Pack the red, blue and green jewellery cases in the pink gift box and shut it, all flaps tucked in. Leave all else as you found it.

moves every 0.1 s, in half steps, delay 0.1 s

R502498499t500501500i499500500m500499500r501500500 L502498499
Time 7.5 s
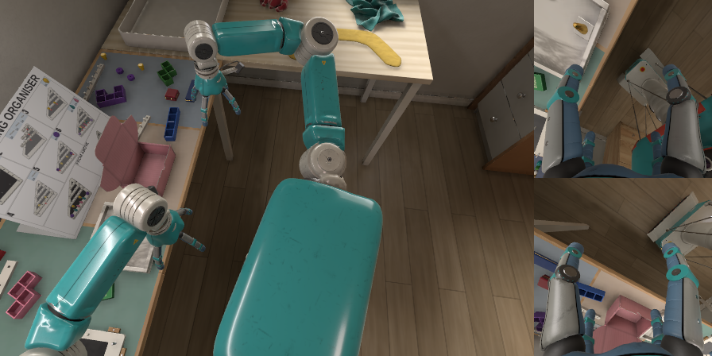C563 R462664394499600500465500406126t500428623i572500623m500572623r428500623e532623410 L444674296499600500535500594126t500573623i573500623m500427623r427500623e414632231

Rt500502500i498500500m500496501r502500500
Rt500519506m500484505
Rt500525506i498500500m500484504r502500500
Rt500526505m500484504
Rt500530500m500484502
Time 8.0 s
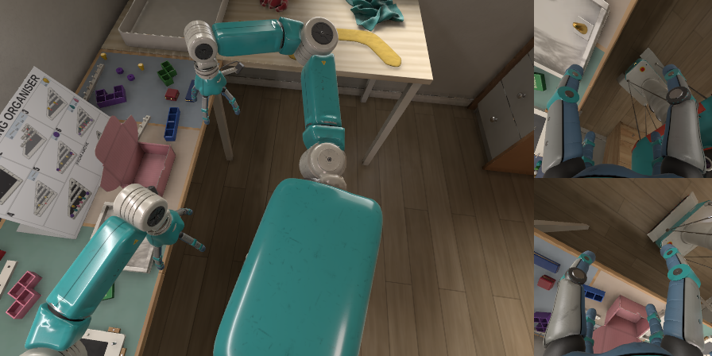C563 R462664394499600500465500406093t500451629i569500624m500557628r431500624e532623410 L444674296499600500535500594126t500573623i573500623m500427623r427500623e414632231

Rt500532495m500484501
Rt500531492m500484501
Rt500529487m500484500
Rt500526483m500484499
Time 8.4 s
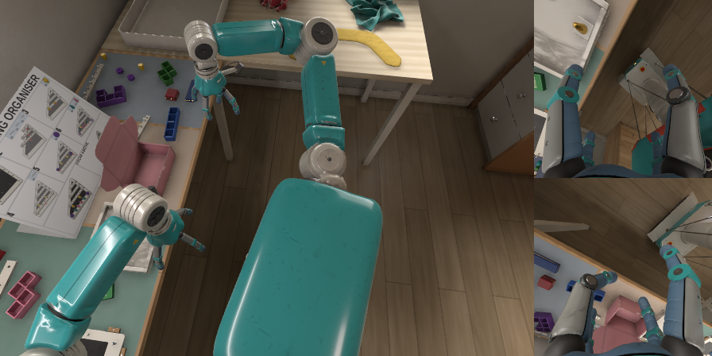C563 R462664394499600500465500406043t500485624i569500623m500541629r431500623e532623410 L444674296499600500535500594126t500573623i573500623m500427623r427500623e414632231

Rt500523480m500484498
Rt500519480m500484497
Rt500515484m500484496
Rt500512487m500485495
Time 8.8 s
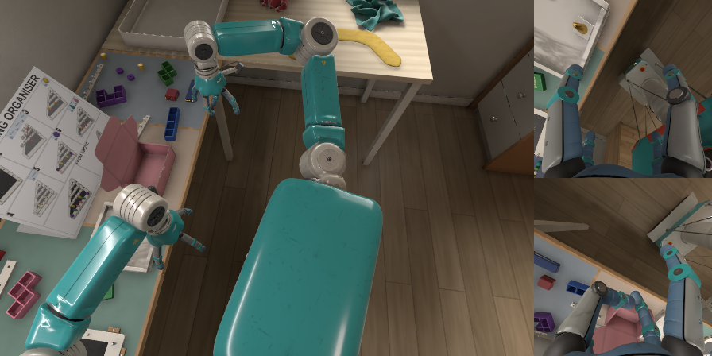C563 R462664394499600500465500406000t500515598i569500623m500520626r431500623e532623410 L444674296499600500535500594126t500573623i573500623m500427623r427500623e414632231

Rt500509491m500485494
R502496499t500505494m500486493
R503494498t500502494m500486493
Rt500502493m500486493
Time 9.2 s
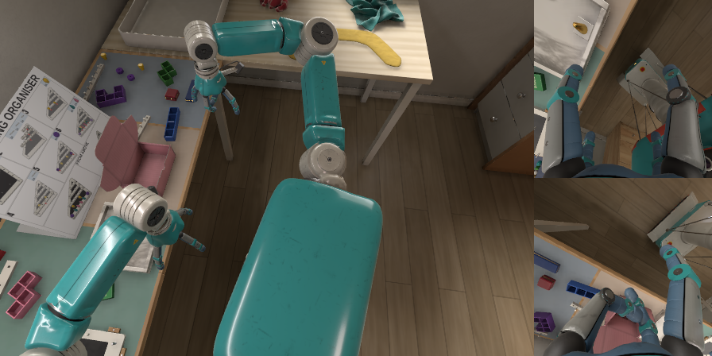C563 R462664394499600500465500406000t500522592i569500623m500512623r431500623e532623410 L444674296499600500535500594126t500573623i573500623m500427623r427500623e414632231

Rt500502493m500486492
Rm500487492
Rm500487492
Rm500487492 Lt500498499i499500499m500501499r501500499
Rm500487491 Lt500491502i489500503m500511503
Lt500475507i484500505m500516505r502500500
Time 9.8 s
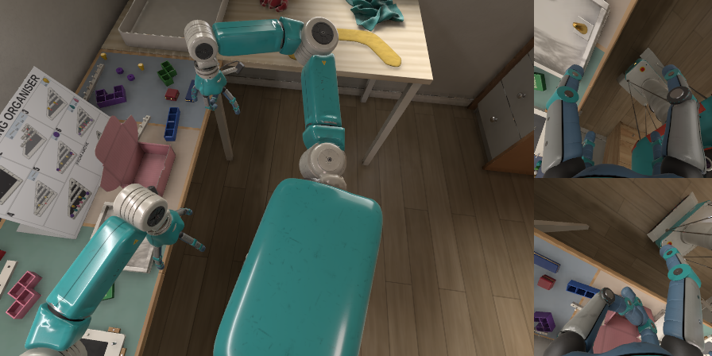C563 R462663394499600500465500406000t500521589i569500623m500506618r431500623e532623410 L444674296499600500535500594126t500571623i572500623m500428623r428500623e414632231

Rm500488491 Lt500475505i484500504m500516504r504500500
Rm500488491 Lt500473503i484500503m500516503r505500501
Rm500488491 Lt500469497i484500502m500516502
Rm500488491 Lt500470493i484500501m500516501r502500500
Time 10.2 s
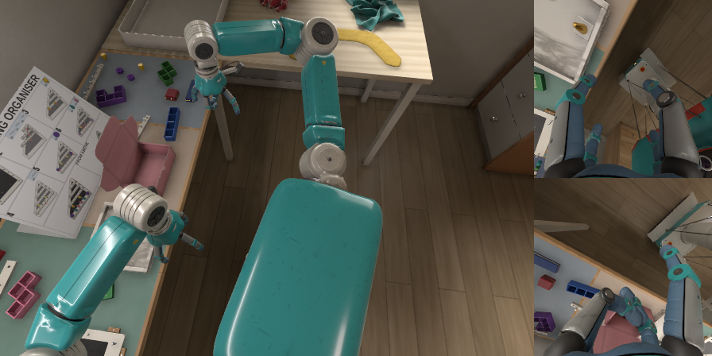C563 R462663394499600500465500406000t500521588i569500623m500503615r431500623e532623410 L444674296499600500535500594081t500541629i553500628m500447628r432500623e414632231

Rm500489491 Lt500470489i484500500m500516500
Rm500489491 Lt500473484i484500499m500516499
Rm500489491 Lt500476481i484500498m500516498
Rm500489491 Lt500480483i485500497m500516497
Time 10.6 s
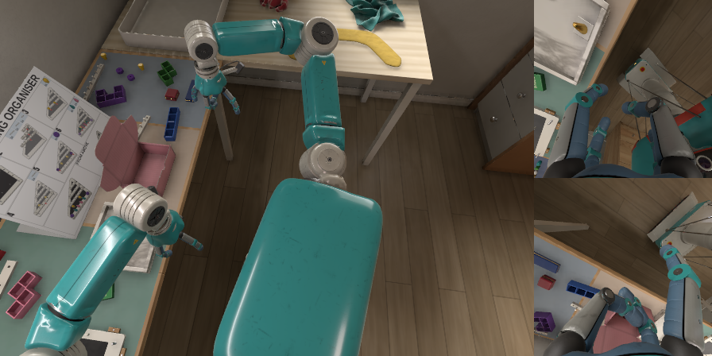C563 R462663394499600500465500406000t500521587i569500623m500501612r431500623e532623410 L444674296499600500535500594018t500500612i532500628m500468628r434500623e414632231

Rm500489490 Lt500485486i488500497m500516496
Lt500487489i491500497m500515495
Rm500490490 Lt500488485i494500497m500515494
Rm500490490 Lt500492486i497500498m500514493
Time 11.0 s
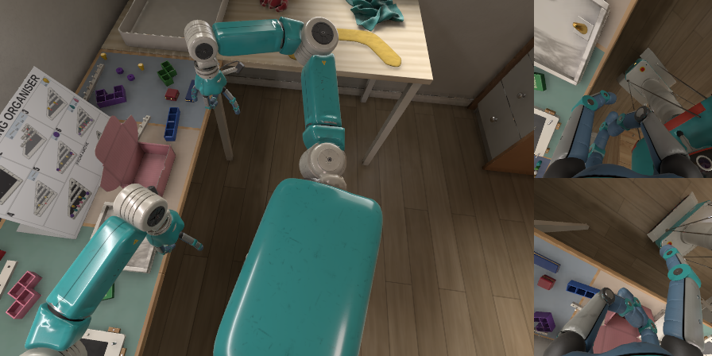C563 R462663394499600500465500406000t500521587i569500623m500500609r431500623e532623410 L444674296499600500535500594000t500483597i520500625m500484623r434500623e414632231

Rm500490490 L502496499m500514492
Rm500490490 L503494498m500513492
Rm500491490 Lm500513491
Rm500491490 Lm500512491
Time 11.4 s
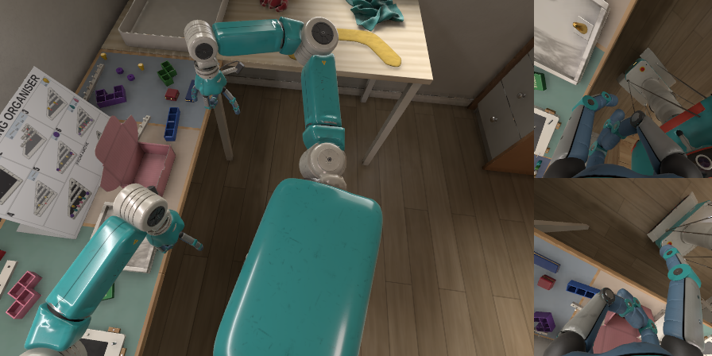C563 R462663394499600500465500406000t500521586i569500623m500499606r431500623e532623410 L444673296499600500535500594000t500478587i518500623m500495616r434500623e414632231

Rm500491490 Lm500512491
Rm500491490 Lm500511491
Rm500491490 Lm500511490 B500500498
Rm500491490 Lm500511490 B500500492
Rm500491490 Lm500511490 B500500484
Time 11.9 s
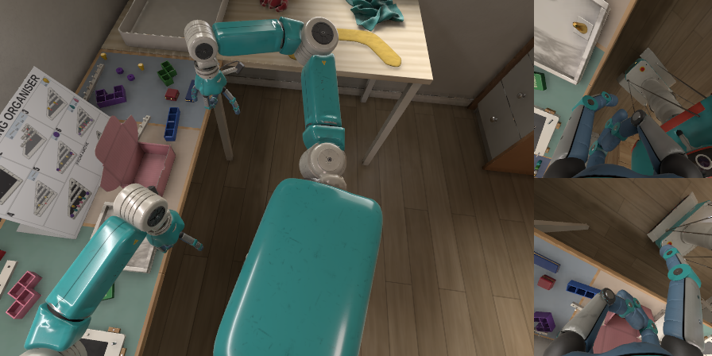C563 R462663394499600500465500406000t500521585i569500623m500499603r431500623e533623409 L444673296499600500535500594000t500478585i518500623m500500611r434500623e414632231

Lm500510490 B500500475
R504496500m500492490 L503496501m500510490 B500499467
Lm500510490 B500498460
R501498502m500492490 L501498502m500509490 B500496455
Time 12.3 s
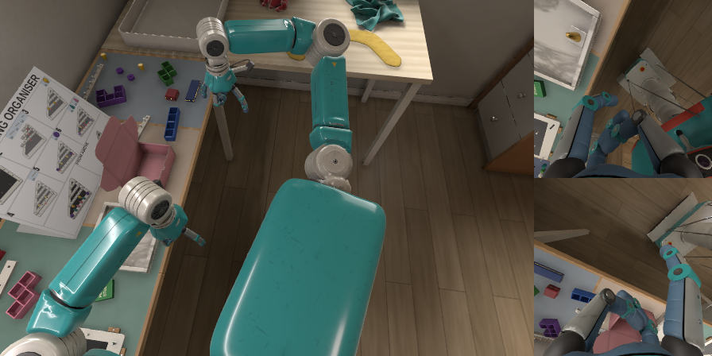C563 R473663398499600500457500410000t500522584i569500623m500499602r431500623e546623407 L446673301499600500543500590000t500478584i518500623m500502607r434500623e411632241

R501498502m500492490 Lm500509490 B500495449
Rm500492490 Lm500509489 B500493443
R503498501m500492490 Lm500509489 B500491438
Rm500492490 L501498502m500508489 B500489433
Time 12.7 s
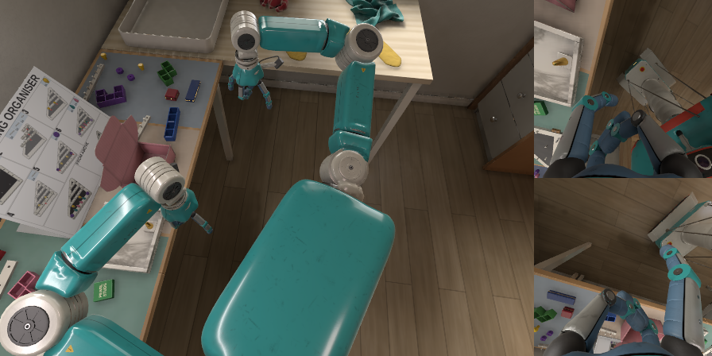C563 R494663404499600500443500418000t500522584i569500623m500499602r431500623e568623400 L452673312499600500557500582000t500478583i518500623m500504602r434500623e408632259

Rm500492490 Lm500508489 B501487429
Lm500508489 B502485424
Rm500492490 Lm500507489 B503482423
R500498500 B503479425
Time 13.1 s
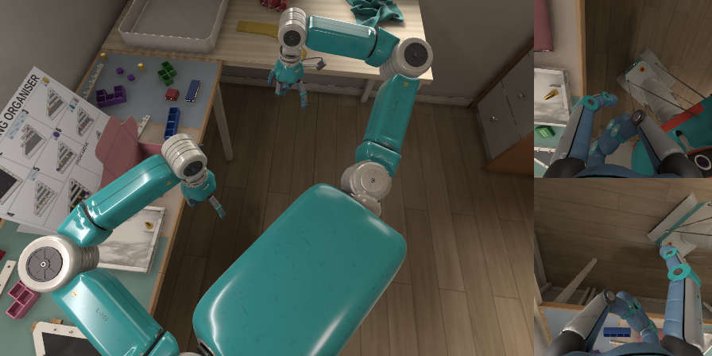C563 R520663405499600500428500430000t500522583i569500623m500499601r431500623e590623390 L462673324499600500572500570000t500478582i518500623m500504599r434500623e407632278

Lm500507489 B503476427
R500498500m500492490 B503473429
B503471428
L502498499m500507490 B502468431
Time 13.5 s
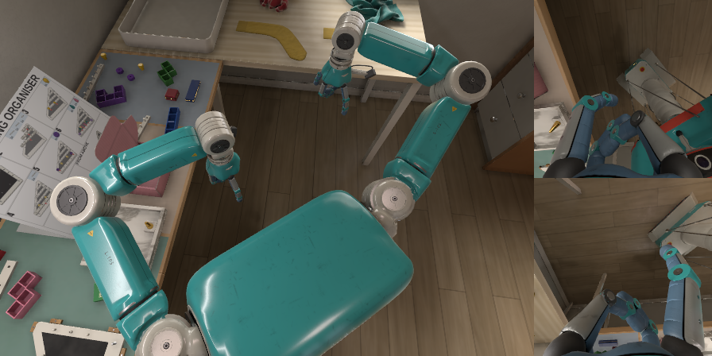C563 R558663400500600501411500454000t500523583i569500623m500499601r431500623e623623362 L478673339500600501589500546000t500477581i518500623m500504597r434500623e414632315

Lm500507490 B502465438
B502462441
B501459443
B501456450
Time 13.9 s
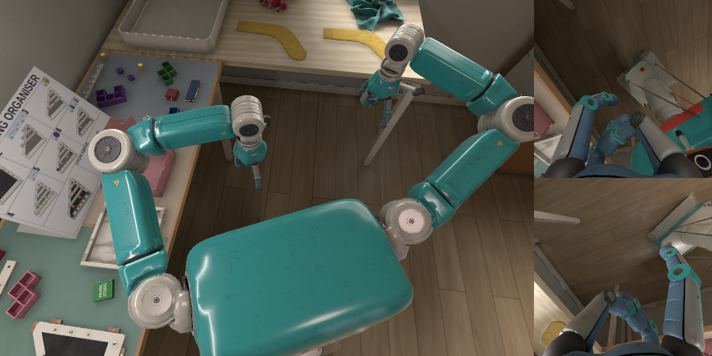C563 R587663389500600501403500477000t500523583i569500623m500499601r431500623e640623336 L495673349500600501597500523000t500477581i518500623m500504597r434500623e426632340

B500453454
R501498502 B500451460
B499449466
B499447472
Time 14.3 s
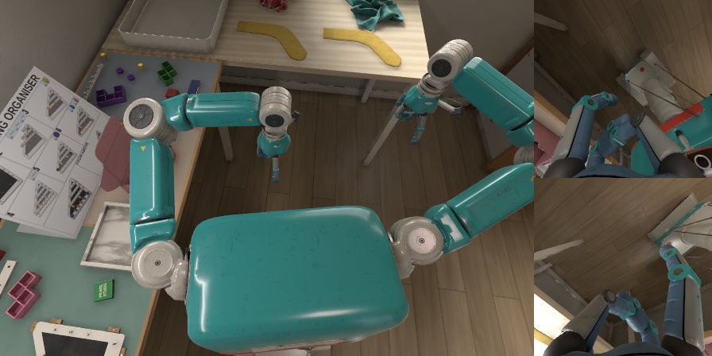C563 R607663376500600501400500496000t500523583i569500623m500499601r431500623e648623315 L509673354500600501600500504000t500477581i518500623m500505596r434500623e439632357

L500498500 B498445478
R500498500 B498443485
B497442490
B497440497
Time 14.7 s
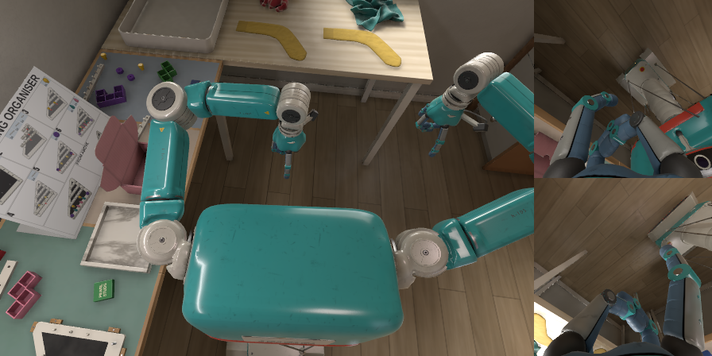C563 R616663368500600500400500506000t500523583i569500623m500499601r431500623e651623306 L516673356500600501600500494000t500477581i518500623m500504597r434500623e446632365

B496439502
B496439504
B502440501
B515440496
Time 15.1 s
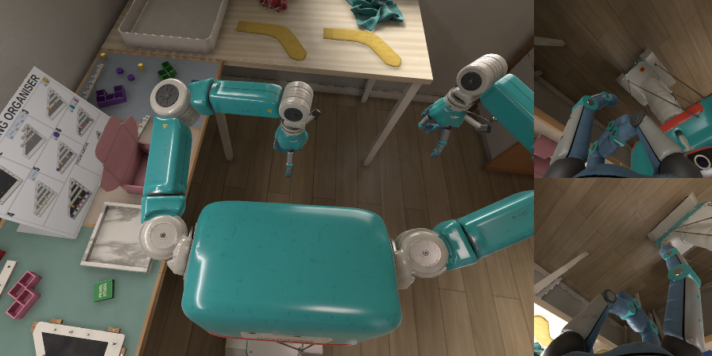C563 R617663367500600500400500507000t500523583i569500623m500499601r431500623e652623303 L517673357500600501600500493000t500477580i518500623m500505596r434500623e449632369

R503502505 B530440511
B541442519
B550443521
R501496497 B556444522
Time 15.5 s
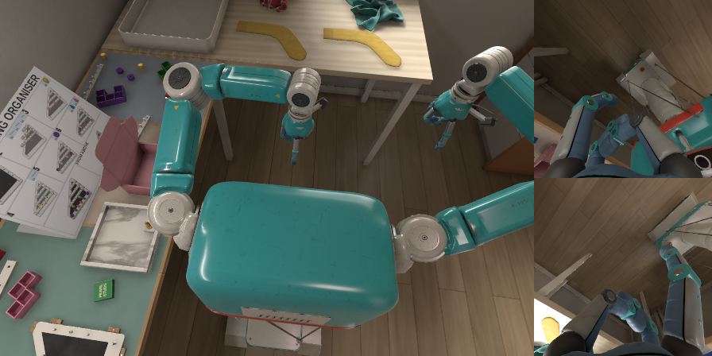C563 R622663380500600500401500511000t500523583i569500623m500499601r431500623e655623319 L522673373500600501599500489000t500477580i518500623m500505597r434500623e453632388

B559445523
L498498501 B559446523
B555447523
B548448523
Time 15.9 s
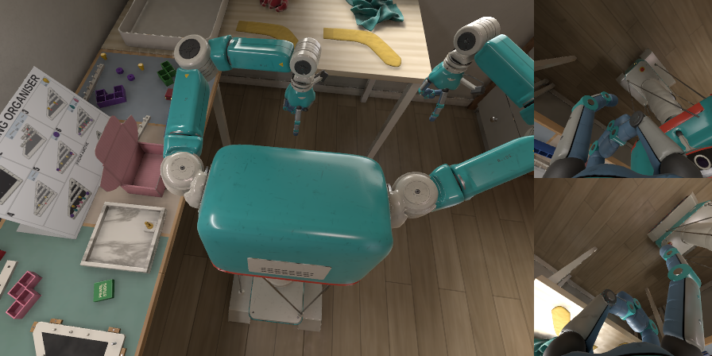C563 R625663403500600500401500511000t500523583i569500623m500499601r431500623e657623338 L525673396500600501599500489000t500477580i518500623m500505597r434500623e455632408

B540448523
L498498497 B528449524
B514449524
B504449526
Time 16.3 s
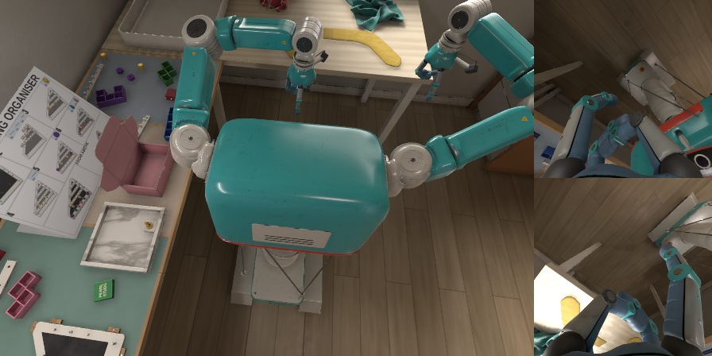C563 R627664421500600500401500511000t500523583i569500623m500499601r431500623e659623357 L527674414500600500599500489000t500477580i518500623m500505596r434500623e456632426

B500449531
B497450524
B497451518
B497453516
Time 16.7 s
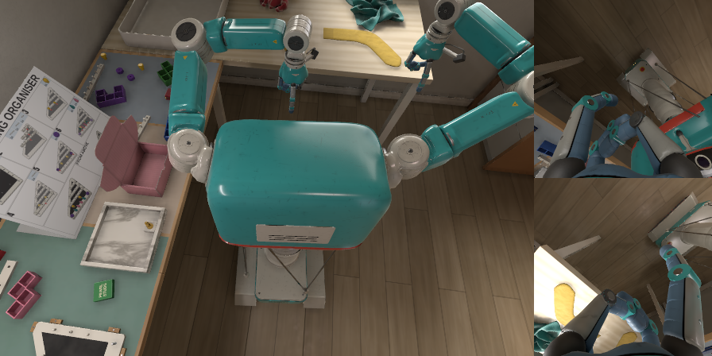C563 R618663431500600500400500501000t500523583i569500623m500499601r431500623e656623370 L519673414500600500600500499000t500477580i518500623m500505597r434500623e448632420

B497453529
Rm500492490 B496454547
R494498501 B495455552
B495458550
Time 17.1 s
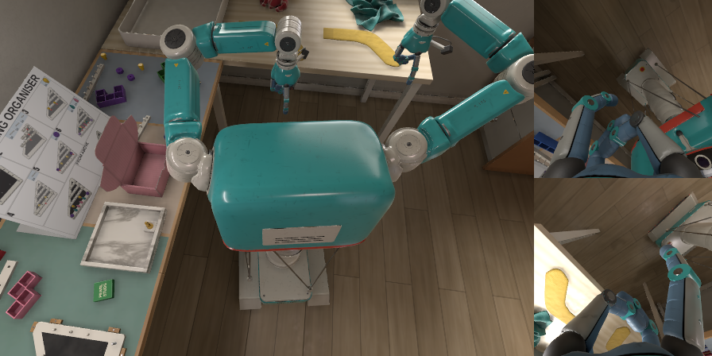C563 R607663440500600501400500490000t500523583i569500623m500499601r431500623e651623386 L511673413500600501600500510000t500477580i518500623m500505596r434500623e438632409

B494460553
B494462563
L496498500 B494465564
L499498498 B494468563
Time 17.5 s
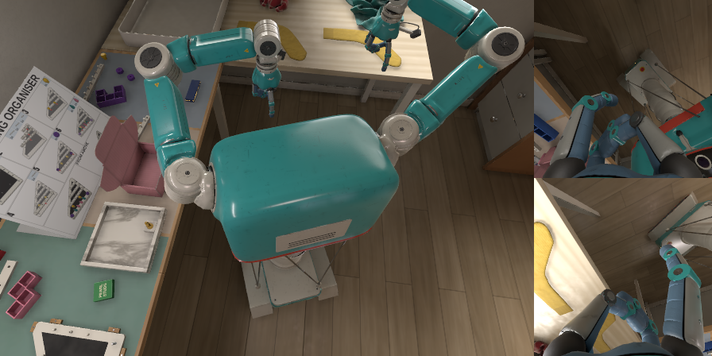C563 R586663453500600500404500471000t500523583i569500623m500499601r431500623e639623409 L497673408500600501596500529000t500477580i518500623m500505597r434500623e426632390

R500498500 B494471569
B495474572
B495477574
B496480577
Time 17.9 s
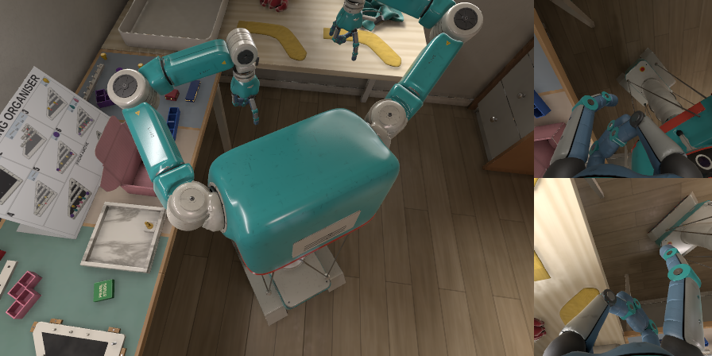C563 R559663463500600500413500451000t500523583i569500623m500499601r431500623e619623433 L482673399500600501587500549000t500477580i518500623m500505596r434500623e417632365

B497483578
B497485579
L500498500 B498488581
B499491577
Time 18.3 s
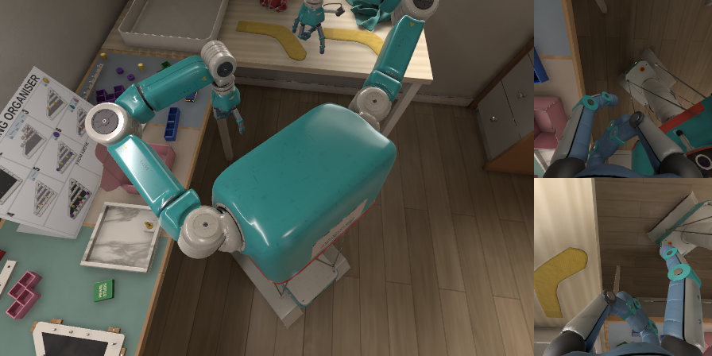C563 R528663467500600500427500432000t500523583i569500623m500499601r431500623e594623452 L468673387499600500573500568000t500477580i518500623m500505596r434500623e413632339

R500498500 B500494577
B500496575
B501499570
B502502564
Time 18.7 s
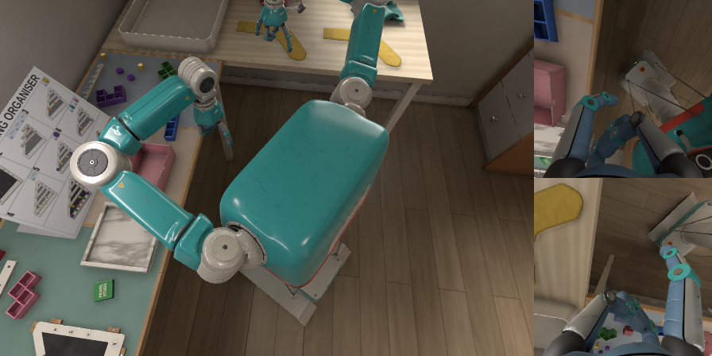C563 R499663464500600500443500418000t500523583i569500623m500499601r431500623e568623464 L458673373499600500557500582000t500477580i518500623m500505596r434500623e414632315

B502504559
B502506553
B502508545
B501510537
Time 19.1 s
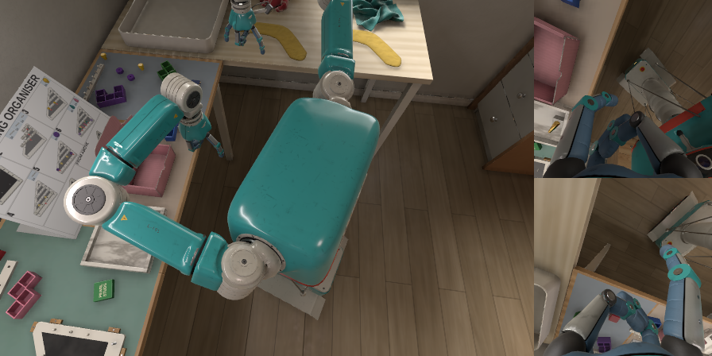C563 R477663459499600500458500409000t500523583i569500623m500499601r431500623e545623470 L452673362499600500542500591000t500476580i518500623m500505596r434500623e418632298

B501511530
R504496500 B501512524
B500514514
R505498502 L501498502m500507490 B499515505
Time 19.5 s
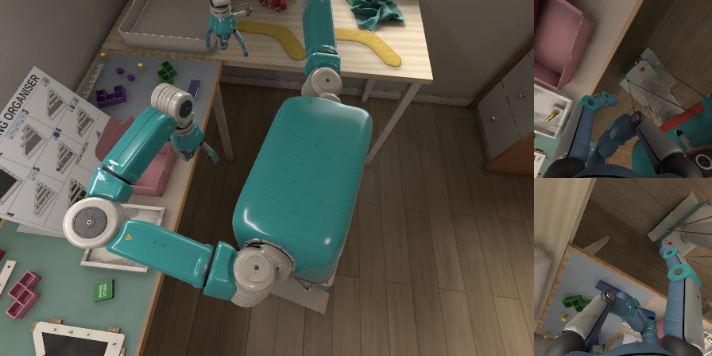C563 R466663455500600500466500406000t500523583i569500623m500499601r431500623e535623471 L449673356499600500534500594000t500477580i518500623m500505596r434500623e420632291

hold
hold
hold
hold
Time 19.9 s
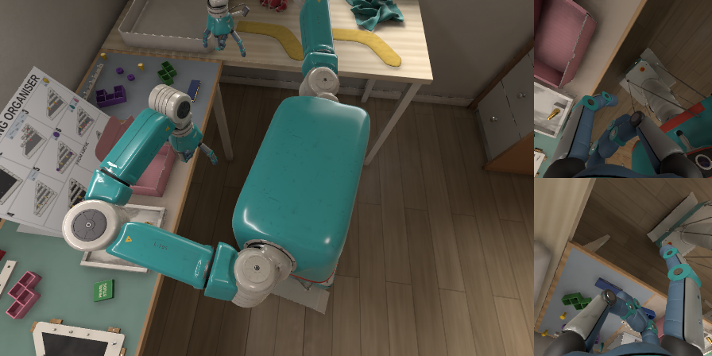C563 R464663455499600500467500406000t500523583i569500623m500499601r431500623e534623472 L448673356499600500533500594000t500477580i518500623m500505596r434500623e420632291

hold
hold
R499498498500502500500 L498498497 B500500500
R487508498500514500500 L485502477497496499500
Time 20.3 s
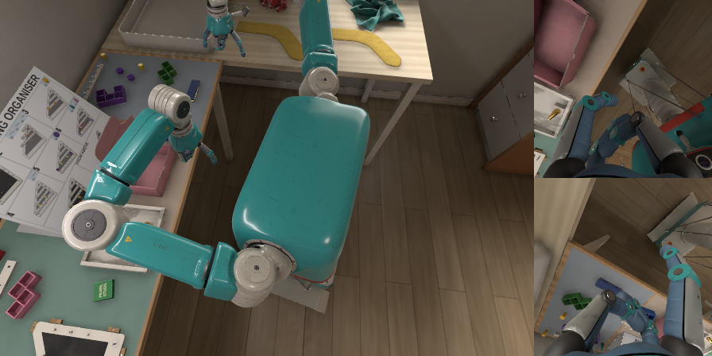C563 R464663455499600500467500406000t500523583i569500623m500499601r431500623e534623472 L448673356499600500533500594000t500477580i518500623m500505596r434500623e420632291

R470520499500530500500 L465508453496490500500
R459528496500546500500 L452510430492486502500
R447534495500554500500 L439514415489484501500e488496413
R438542496500560500500 L431518408490482499500e496486406
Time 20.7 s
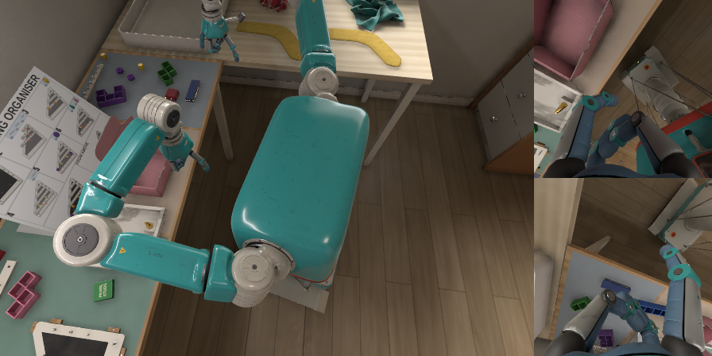C563 R459667455500600500448500415000t500523583i569500623m500499601r431500623e529624472 L441675347499600497528503596000t500477580i518500623m500505596r434500623e417634282

R440540495501562502500 L431514408490482499500
R442540494503562501500 L434514406489482501500
R442542494500562500500 L432518407489482501500
R440542495500562500500e442510482 L431518408488482500500
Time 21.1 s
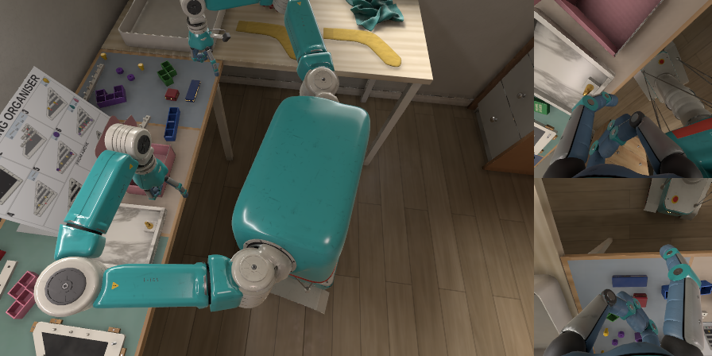C563 R444678454500600500413500451000t500523583i569500623m500499601r431500623e513627469 L424680325500599488513512599000t500477580i518500623m500505596r434500623e417634257

R442540495501562502500 L432516407488482500500
R445536496501560502500 L432514407489482501500
R449536499500556500500 L432514410489484501500
R458530498500544500500 L432516410489484501500
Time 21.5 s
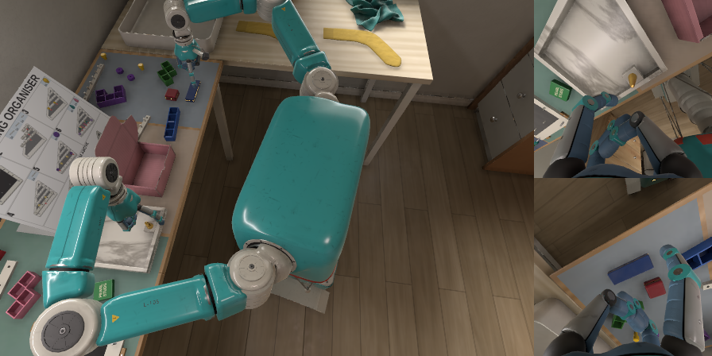C563 R431687453500600500400500494000t500523583i569500623m500499601r431500623e501630464 L409684304503598481499519598000t500477580i518500623m500505596r434500623e421636242

R471520498501532502500 L431516408489482501500
R487508498501518502500 L432516407489482501500
R497500499 L432516407489482501500e514500472
L434516411489482501500m500507490
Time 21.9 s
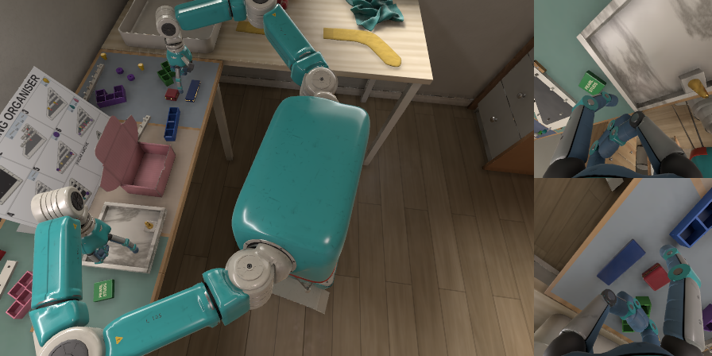C563 R425691452500600500401500515000t500523583i569500623m500499601r431500623e497632463 L394688284506596474486527595000t500477580i518500623m500505596r434500623e424638233

R502496499 L438514418489484501500
L451512433491488500500
L465506453494492501500
L484500475497496502500
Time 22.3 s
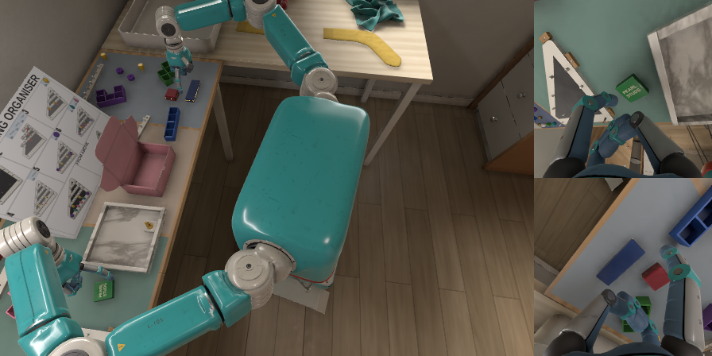C563 R425691452500600500401500515000t500523583i569500623m500499601r431500623e497632463 L382691269509594468477533592000t500477580i518500623m500505596r434500623e425639231

L497498490
hold
hold
hold
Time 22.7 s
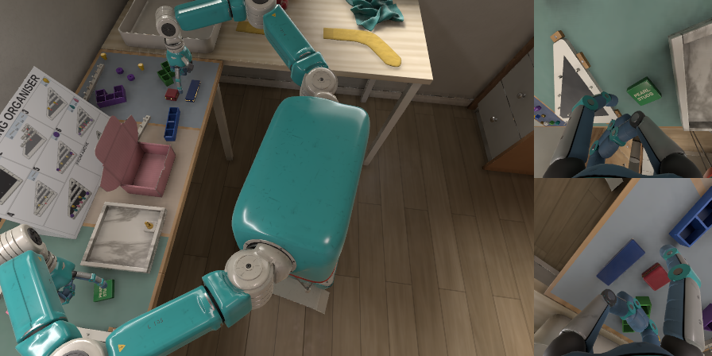C563 R425691452500600500401500515000t500523583i569500623m500499601r431500623e497632463 L380691266509594467475534591000t500477580i518500623m500506596r434500623e425639231

hold
R504520500 L505520509500504500500
R506544499e500514504 L510544517500508500500
R504554500500498500500e497514502 L509554516500508500500
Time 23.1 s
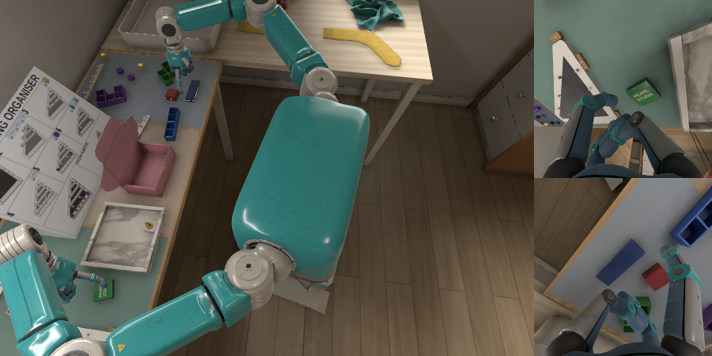C563 R426695452500600500401500515000t500523583i569500623m500499601r431500623e497634463 L381695267509594467476534591000t500477580i518500623m500505596r434500623e425641231

R503548498e494516501 L508550510
R503544498e497522504 L506546503500502500500
R503534501 L504536503
R502518499 L503518501
